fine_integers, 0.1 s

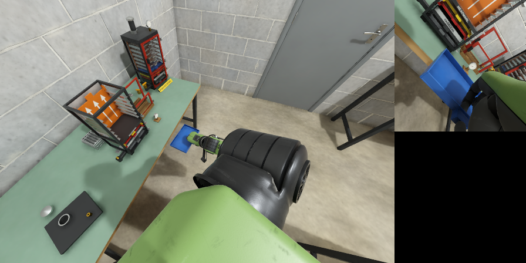R 372 -346 798, 22 -30 -93, 97 19 17, 5, tips 16 32 107, 19 60 109, 6 44 66, -10 37 59. Base. Head -49 57. Camera 97 -54 1521, 36 -42 -83, -76 -65 0
37201,-34584,79823,17869,21082,-1234,495,1611,3219,10653,1866,6044,10929,637,4384,6551,-991,3737,5859,0,0,0,-8592,9862

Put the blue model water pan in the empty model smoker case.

37228,-34589,79874,17861,21070,-1193,0,1935,4716,9799,2146,4304,9843,633,4382,6603,-993,3729,5856,-4,0,1125,-8586,9861
